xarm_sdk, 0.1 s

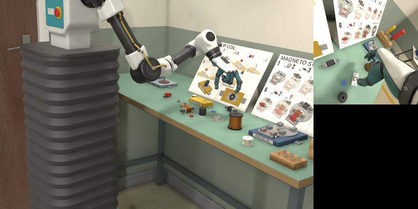R 454 -452 137, 0 0 -100, 30 -96 0, 74, tips 15 2 124, 23 92 126, 6 91 125, -10 40 66, -22 39 60. Base. Camera -931 -1497 569, 66 70 -29, 74 -68 3
arm.set_servo_cartesian([454.2, -452.2, 136.7, -179.9, -0.1, 17.2])
arm.set_gripper_position(659)
arm.move_thumb(14.9, 1.9, 124.3)
arm.move_index(23.5, 91.5, 125.6)
arm.move_middle(6.0, 91.1, 125.4)
arm.move_ring(-9.9, 40.3, 65.9)
arm.move_little(-21.5, 39.0, 59.6)
base.move(0.0, 0.0, 0.0)

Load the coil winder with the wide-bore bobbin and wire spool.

arm.set_servo_cartesian([453.9, -452.2, 137.0, -179.9, -0.1, 17.2])
arm.set_gripper_position(662)
arm.move_thumb(14.8, 1.9, 124.4)
arm.move_middle(6.0, 90.9, 125.4)
arm.move_ring(-9.9, 40.4, 65.3)
arm.move_little(-21.3, 39.0, 59.7)
base.move(-1.5, -7.3, -5.2)
